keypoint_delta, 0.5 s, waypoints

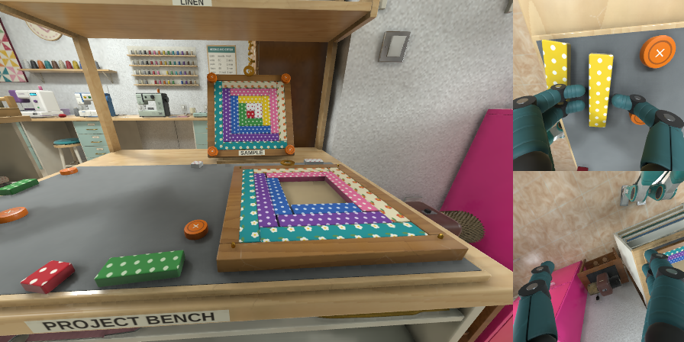R 458 -140 -34, 0 100 0, -95 0 30, 126, tips 0 -75 146, 12 74 147, -12 74 147. L -453 173 175, 0 100 -4, 7 4 100, 34, tips 0 26 129, 12 -25 131, -12 -26 131. Base. Head 18 22. Camera 195, 0 37 93, 100 0 0

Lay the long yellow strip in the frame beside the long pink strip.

R500500500i500500500 L500502500500499491501500509t500496499i500506500m500506499 B500500500
